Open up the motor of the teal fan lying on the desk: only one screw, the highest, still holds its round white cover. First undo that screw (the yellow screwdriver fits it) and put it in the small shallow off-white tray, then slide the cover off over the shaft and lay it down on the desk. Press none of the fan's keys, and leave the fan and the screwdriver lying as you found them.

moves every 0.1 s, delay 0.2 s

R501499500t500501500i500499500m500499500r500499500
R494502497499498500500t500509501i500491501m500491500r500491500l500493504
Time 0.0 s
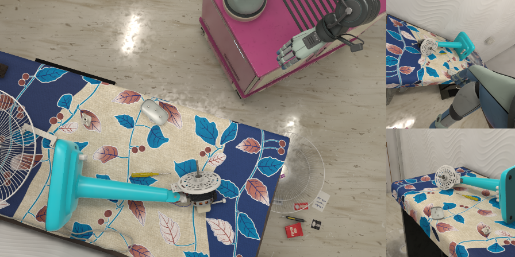C584 R579747327500600501412500453081t513490603i518589604m503590605r489590602l476588586e558705436

R484507492499496500500t500511501i500487501m500488500r500488500l500491504
R472513486498493500500t500515501i500486501m500488500r500488500l501491504
R463517480497490500500t500513500i500488500m500488500r500488500l501491503
R455520476496488499500t500512500i500489500m500488500r500488500l500488502
R451522474495486499500t500512500i500490500m500488500r500488500l500485501
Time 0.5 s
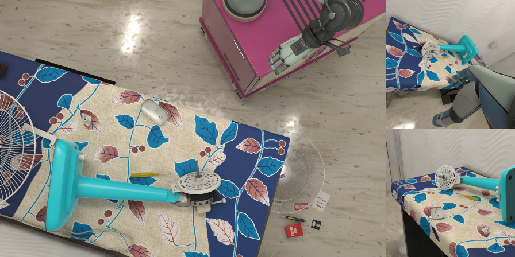C584 R570751322500600499416499446061t513503605i518575606m503577605r490577602l477579590e557705438

R449522473495486500500t500503500i500500499m500495500r500494500l500493500
R448522473495486500500t501513498i500494499m500498499r500495500l500496500
R448523472495486500500t500502500i500496500m500496500r500496500l500498500
R448522473495487500500t500503500m500495500
R447522472495487500500i500500501m500498500
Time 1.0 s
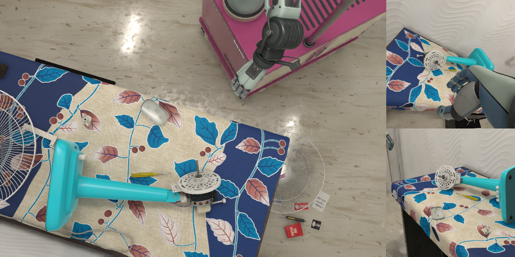C584 R545762308502600492431496428038t513515604i518566605m503566605r490565602l477565592e556705436

R447523472495486499500t501518495i500491498m500496499
R450522473496487500500t500502500i500498500m500499500
R453519476496489500500t500497501i500501500
R456518478496490500500i500504501
R455519478496490501500
